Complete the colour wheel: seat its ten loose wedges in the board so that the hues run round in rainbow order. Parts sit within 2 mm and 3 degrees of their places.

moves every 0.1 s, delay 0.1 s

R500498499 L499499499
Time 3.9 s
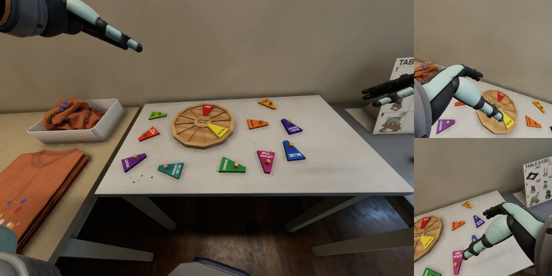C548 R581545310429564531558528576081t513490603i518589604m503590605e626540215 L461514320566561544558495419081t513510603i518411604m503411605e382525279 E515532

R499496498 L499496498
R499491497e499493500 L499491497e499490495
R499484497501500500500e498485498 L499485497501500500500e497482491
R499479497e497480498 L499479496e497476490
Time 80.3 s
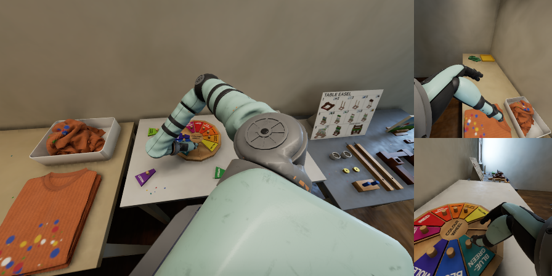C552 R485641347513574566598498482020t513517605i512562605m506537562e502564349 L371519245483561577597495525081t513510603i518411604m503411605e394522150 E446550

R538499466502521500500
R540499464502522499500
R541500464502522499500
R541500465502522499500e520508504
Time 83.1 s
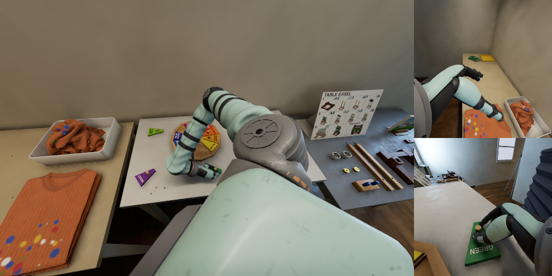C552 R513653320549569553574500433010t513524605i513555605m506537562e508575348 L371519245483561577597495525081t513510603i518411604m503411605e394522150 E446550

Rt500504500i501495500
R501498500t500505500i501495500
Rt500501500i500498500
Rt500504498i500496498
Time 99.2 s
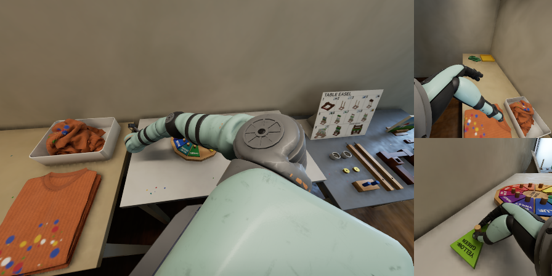C552 R431653381471564571593500537006t513525604i513550606m506537562e479584326 L371519245483561577597495525081t513510603i518411604m503411605e394522150 E446550

Rt500504499i500495498m500500499
R501496500t501505498i501494497m500500497
R502486500t501507498i501493498
R503475499500499501500m500500497
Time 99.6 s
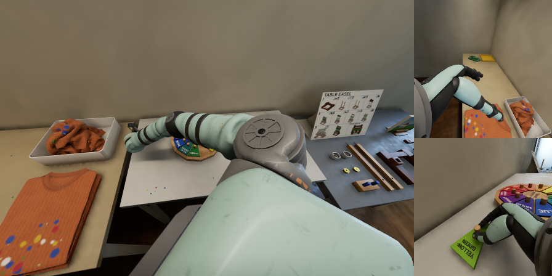C552 R431652381471564571593500537005t513525604i513548605m506537560e479584326 L371519245483561577597495525081t513510603i518411604m503411605e394522150 E446550

R507467498500496501500m500500497
R512465496500492501500
R522476493500485501500m500500497
R530489490500479501500e540475530
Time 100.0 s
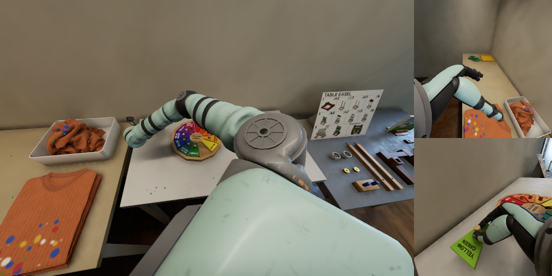C552 R434639379464563568589501546004t513525604i513548605m506537557e487573338 L371519245483561577597495525081t513510603i518411604m503411605e394522150 E446550

R535497488500475501500
R538499488499473501500
R538500488498472502500
R537500487498472502500
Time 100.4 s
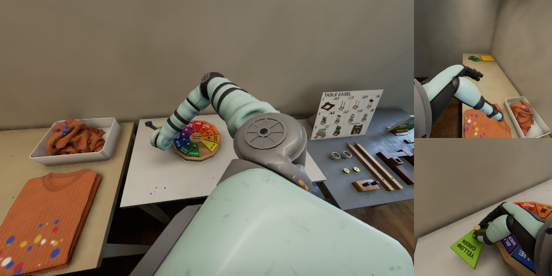C552 R448638374439563549565503576004t513525604i513548605m506537555e506563350 L371519245483561577597495525081t513510603i518411604m503411605e394522150 E446550

R537499487499472501500
R536499487499472501500
R536499487498472501500
R535499488498472501500
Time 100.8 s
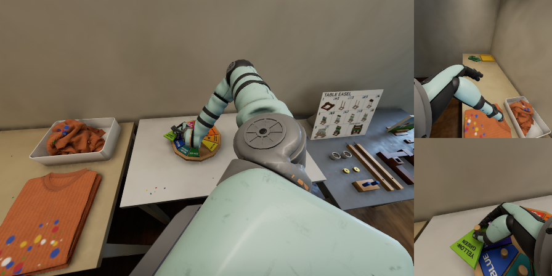C552 R463638367424562519528506596004t513525604i513548605m506537555e527555354 L371519245483561577597495525081t513510603i518411604m503411605e394522150 E446550

R534499488498473501500e541483495
R532499489498474500500e540488492
R529499490499476500500e535490491
R527499491499477500500e528492492
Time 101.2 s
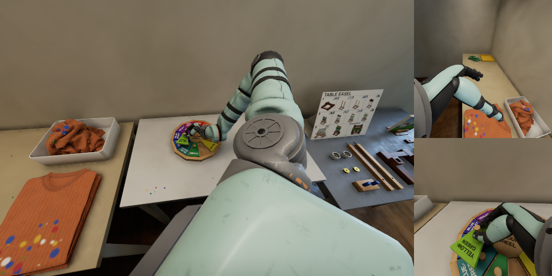C552 R477638361422561487489508599004t513525604i513548605m506537555e545547352 L371519245483561577597495525081t513510603i518411604m503411605e394522150 E446550

R525500491499479500500
R524500491498480499500
R524500492498480499500
R524501492499480500500
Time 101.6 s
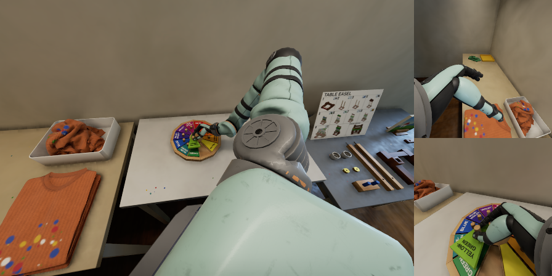C552 R487638356430561462459510591004t513525604i513548605m506537555e554544349 L371519245483561577597495525081t513510603i518411604m503411605e393522150 E446550

R521505492499481500500
R518510492499484499500e500507501
R512511494499489499500
R507509496500494500500
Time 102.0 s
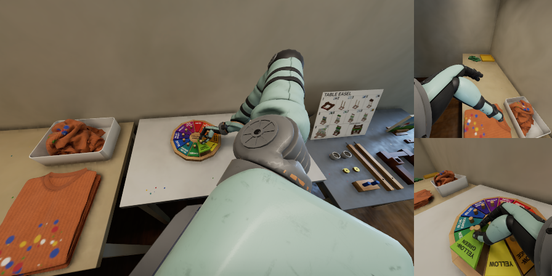C552 R497642353443561445438512577004t513525604i513548605m506537555e556545348 L371519245483561577597495525081t513510603i518411604m503411605e393522150 E446550

hold
R501500499
R500499499
hold
hold
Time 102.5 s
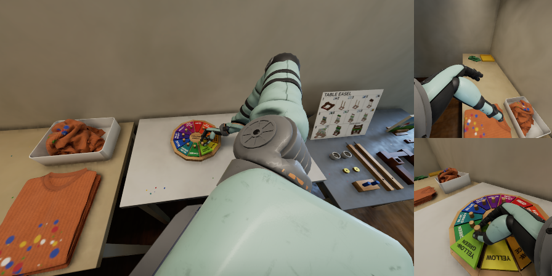C552 R498644352445561443435512575004t513525604i513548605m506537555e555547349 L371519245483561577597495525081t513510603i518411604m503411605e393522150 E446550

hold
R500504500498502500500
R499509501497504499500
R499508501498503499500
R500504501
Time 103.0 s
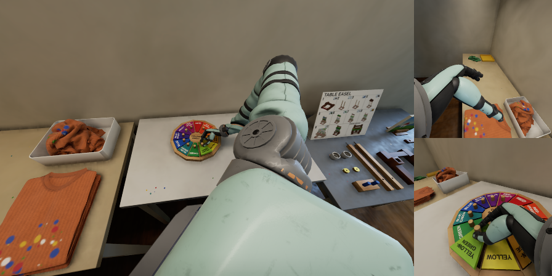C552 R497646352443559443437514577004t513525604i513548605m506537555e554549349 L371519245483561577597495525081t513510603i518411604m503411605e393522150 E446550

R499501502501500501500
R499500503502500501500
R500500501505500502500
R500501499507500504500
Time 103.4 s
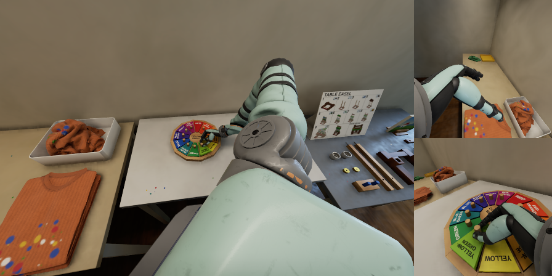C552 R497648354443559444438513577004t513525604i513548605m506537555e553551350 L371519245483561577597495525081t513510603i518411604m503411605e393522150 E446550

R501502497507500504500
R502502497506500503500
R501500498504500501500
R501499499
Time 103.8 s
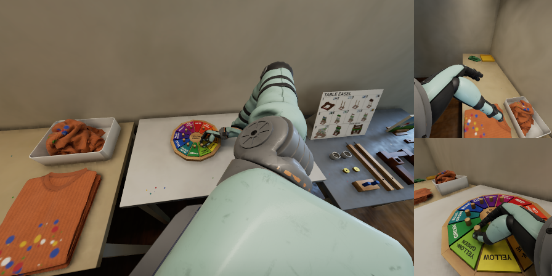C552 R497649354440562450437502578005t513525604i513547605m506537555e554554349 L371519245483561577597495525081t513510603i518411604m503411605e393522150 E446550

hold
hold
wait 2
R500499498500500501500
hold
